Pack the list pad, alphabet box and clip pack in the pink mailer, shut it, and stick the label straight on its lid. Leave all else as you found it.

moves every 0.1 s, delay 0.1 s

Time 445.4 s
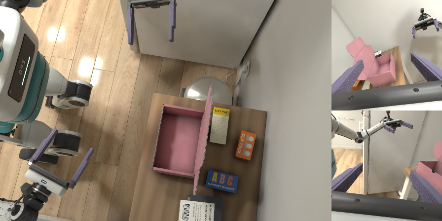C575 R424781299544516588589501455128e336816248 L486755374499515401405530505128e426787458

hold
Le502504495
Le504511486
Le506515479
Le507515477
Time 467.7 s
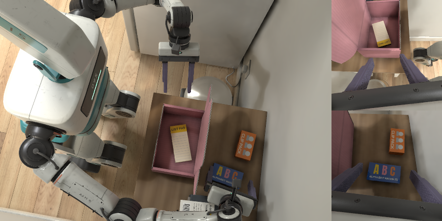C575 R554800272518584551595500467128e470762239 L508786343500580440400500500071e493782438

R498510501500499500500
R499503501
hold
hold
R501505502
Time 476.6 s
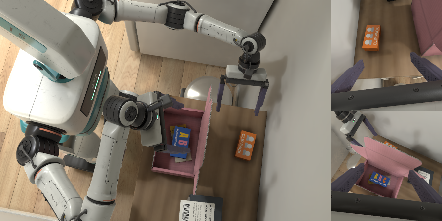C575 R512738300557582504515495401120e454712231 L564801326494578438400499510127e507773409

R504454486497488498500 L508500452499500499500
R502457486498489498500 L505500456498500500500
R501468489499492499500 L503500466
R501480492499495499500 L501500477
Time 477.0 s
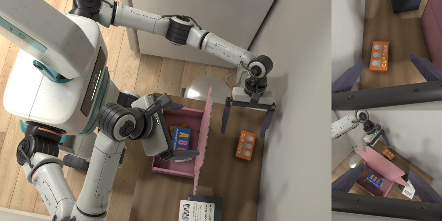C575 R513718294557581512532491406120e450707230 L567802307493577436401499510127e509766391

R501491496 L501499489
hold
hold
hold
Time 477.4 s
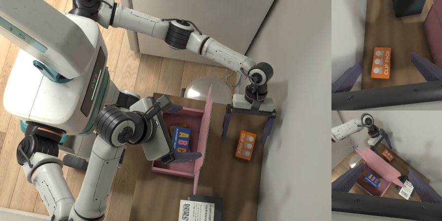C575 R513715293558581513535490407120e449706230 L567802303493577436400500510127e509763385

L499507497
L499515495
L499520493500501500500
L499521493
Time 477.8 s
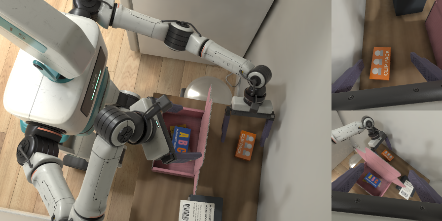C575 R513715293558581513535490407120e449706230 L567806302493577436401500510127e509764385

L500517494
L500511496
L500505499
hold
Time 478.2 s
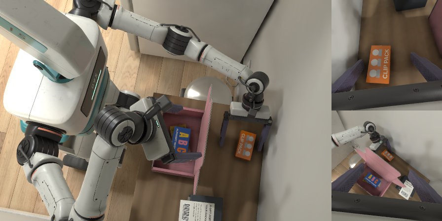C575 R513715293558581513535490407120e449706230 L567813299493577436401500511127e508765381

hold
L500500500500500500460
L500500500500500500460
L500500500500500500460
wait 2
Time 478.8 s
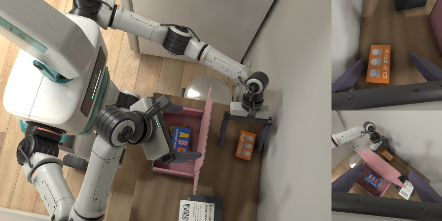C575 R513715293558581513535490407120e449706230 L567813299493577436401500511126e508766381

L500500500500500500460
L500500500500500500464
hold
hold
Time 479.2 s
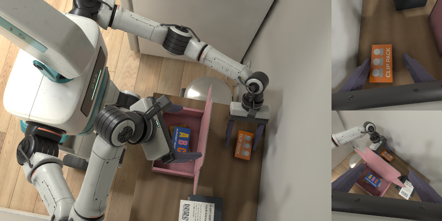C575 R513715293558581513535490407120e449706230 L567813299493577436401500511088e508766381

hold
hold
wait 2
L500500500500500500496
hold
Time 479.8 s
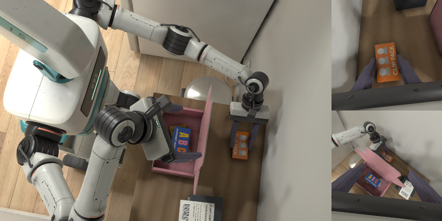C575 R513715293558581513535490407120e449706230 L567813299493577436401500511054e508766381

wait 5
L500489500
L500477500
L499465504
L497457509499500500500e503494513
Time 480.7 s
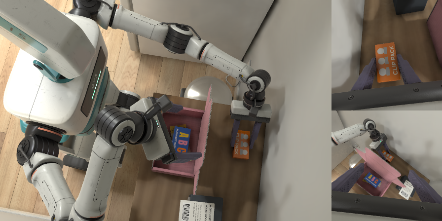C575 R513715293558581513535490407120e449706230 L567806300493577436401500511054e508764382

L495452514498499500500
L493450518498499500500
L492449518498499500500
L491450517497499501500
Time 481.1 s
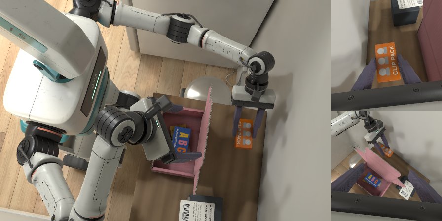C575 R513715293558581513535490407120e449706230 L565785306495575434400501509054e510761390

L490450517
L489449516498500500500
L487449514497499500500e502486508
L485450512497498500500
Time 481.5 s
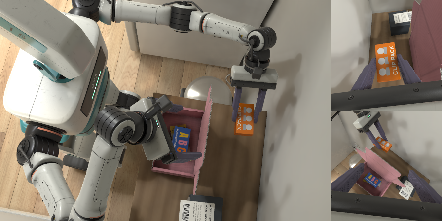C575 R513715293558581513535490407120e449706230 L560763313496573432400501508054e512755396

L482451509498498500500
L478451507497499500500
L473454504497498501500
L469458500497498501500
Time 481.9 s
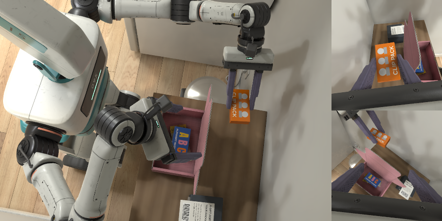C575 R513715293558581513535490407120e449706230 L551741317498570429400501504054e512748400

L462465495497497500500e500488509
L456475491498497500500e500492508
L453490488498497501500
L452505486499497502500
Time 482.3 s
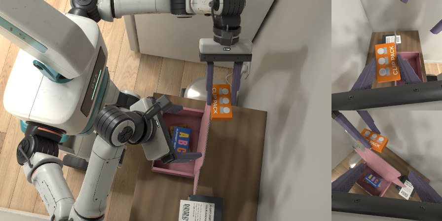C575 R513715293558581513535490407120e449706230 L534728315502568426400501499054e512743403

L456522487500496502500
L461533489501496501500
L469542491502497501500
L477548493504498501500
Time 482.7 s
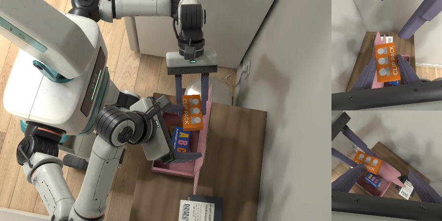C575 R513715293558581513535490407120e449706230 L515738309506568427400500493054e512751404

L485551493504498501500e496530503
L491552493504497501500e494532501
L496553492504497501500e493530502
L500553491504498500500
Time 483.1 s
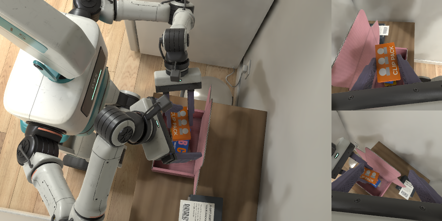C575 R513715293558581513535490407120e449707230 L509761306508572431401499488054e510764405

L504551490504498500500
L506545489503498500500
L505534491503498500500
L504523494
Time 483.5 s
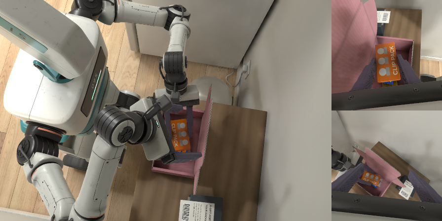C575 R513715293558581513535490407120e449706230 L511782302510576436401500485054e507774406

L502511497
hold
hold
L500508501
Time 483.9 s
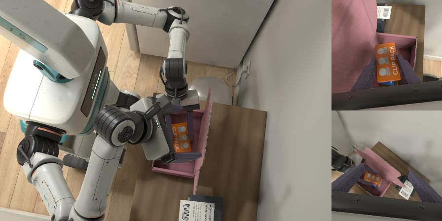C575 R513715293558581513535490407120e449706230 L512786300510576436401500485054e506777406

L501517502
L501526502
L500530501
L500527500
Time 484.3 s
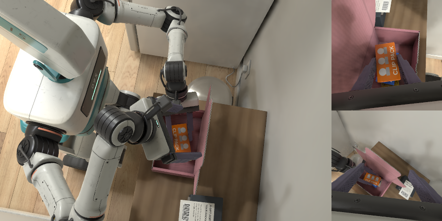C575 R513715293558581513535490407120e449706230 L512795301510576436401500485054e504780408

L500520500
L500514500
L500510500500500500511
L500506500
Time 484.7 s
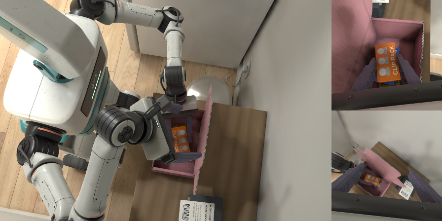C575 R513715293558581513535490407120e449706230 L512803301510576436401500485054e501785411

hold
hold
hold
hold
